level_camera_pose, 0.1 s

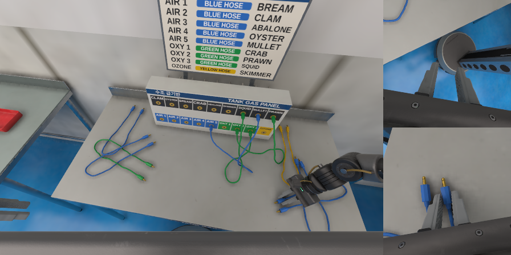R 385 773 180, -46 88 -16, -31 2 95, 17. L -491 554 99, 54 84 9, 59 -30 -75, 30. Base. Head 0 54. Camera 790, 0 81 58, 100 0 0
R596693295454588484469502595017 L377638275554584509559470425030 B500500500 E500500

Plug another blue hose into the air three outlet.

R596693295454588484469501595000 E499501
